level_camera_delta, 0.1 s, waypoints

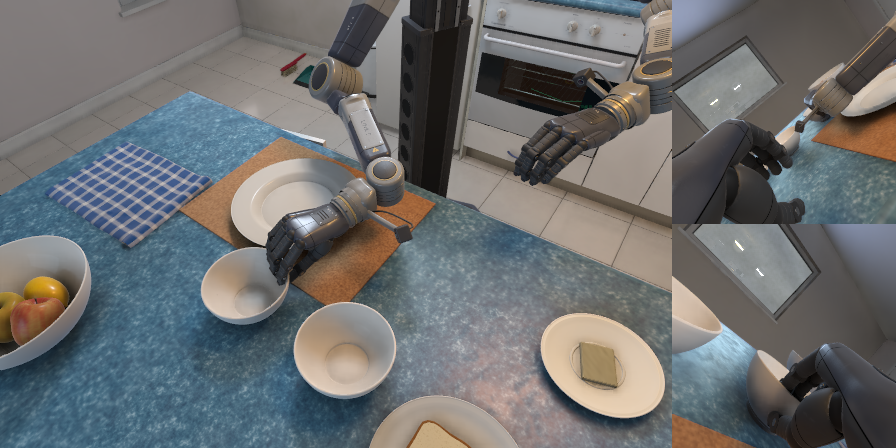R -129 569 436, -60 73 -34, -56 -68 -48, 5, tips 16 34 124, 21 57 125, 4 52 125, -12 51 122, -28 59 109. L 293 488 566, -53 82 -24, 74 58 34, 34, tips 15 -22 125, 21 -71 125, 4 -71 125, -13 -72 122, -28 -73 109. Camera 1517, -6 72 69, 100 8 0

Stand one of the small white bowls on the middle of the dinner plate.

R501484501500502500495t504532485i499482492m500495496r501494497l500499500 L500500501500500499501t500500500i500500500r500500500l500500500
